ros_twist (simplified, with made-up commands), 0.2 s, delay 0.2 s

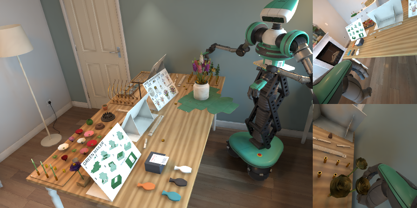R 166 -809 192, 0 0 -100, 39 -92 0, 39, tips 15 19 124, 24 74 125, 6 73 126, -10 40 64, -21 39 57. L 419 319 325, 0 0 -100, -100 0 0, 28, tips 15 -25 124, 24 -68 126, 6 -69 125, -10 -40 66, -21 -39 60. Base. Camera 1466 1471 1152, -24 -83 -50, -94 32 -9

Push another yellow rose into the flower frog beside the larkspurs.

right_twist: {linear: {x: -0.005, y: 0.001, z: 0.111}, angular: {x: 0.00, y: 0.00, z: 0.00}}
right_gripper: {position: 0.024}
right_thumb: {thumb_x: 0.000, thumb_y: 0.000, thumb_z: 0.000}
right_index: {index_x: 0.000, index_y: 0.000, index_z: 0.000}
right_middle: {middle_x: 0.000, middle_y: 0.000, middle_z: 0.000}
right_ring: {ring_x: 0.000, ring_y: 0.000, ring_z: -0.009}
right_little: {little_x: -0.001, little_y: 0.000, little_z: -0.005}
left_twist: {linear: {x: 0.000, y: 0.000, z: 0.000}, angular: {x: 0.00, y: 0.00, z: 0.00}}
left_gripper: {position: 0.028}
left_thumb: {thumb_x: 0.000, thumb_y: 0.000, thumb_z: 0.000}
left_index: {index_x: 0.000, index_y: 0.000, index_z: 0.000}
left_middle: {middle_x: 0.000, middle_y: 0.000, middle_z: 0.000}
left_ring: {ring_x: 0.000, ring_y: 0.000, ring_z: 0.000}
left_little: {little_x: 0.000, little_y: 0.000, little_z: 0.000}
cmd_vel: {linear: {x: 0.000, y: 0.000}, angular: {z: 0.00}}
